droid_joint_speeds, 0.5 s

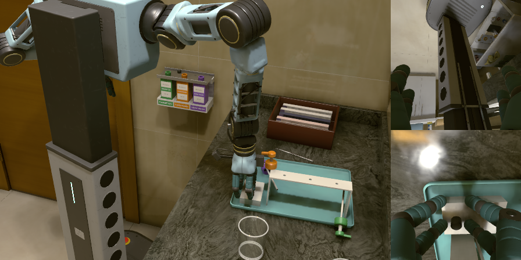R joints 38 119 -117 126 -147 20 -156, 76 -482 857, 3 -8 -100, 93 36 0, 22, tips 19 -19 131, 19 19 131, -19 19 131, -19 -19 131. L joints -40 40 9 137 -112 106 -31, 155 228 924, -41 -39 -83, 54 -83 12, 112, tips 19 66 131, 19 -66 131, -19 -66 131, -19 66 131. Torso joints 803. Base. Camera -816 -959 1644, 69 51 -51, 60 -80 1

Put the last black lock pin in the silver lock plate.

[-0.02, 0.02, 0.02, 0.02, 0.01, 0.00, -0.01, 0.80, 0.000, 0.000, 0.000, 0.000, 0.000, 0.000, 0.000, 0.001, 0.002, 0.000, 0.000, 0.000, 0.00, 0.00, 0.00, 0.00, 0.00, 0.00, 0.00, 0.00, 0.000, 0.000, 0.000, 0.000, 0.000, 0.000, 0.000, 0.000, 0.000, 0.000, 0.000, 0.000, 0.000, 0.000, 0.000, 0.000]
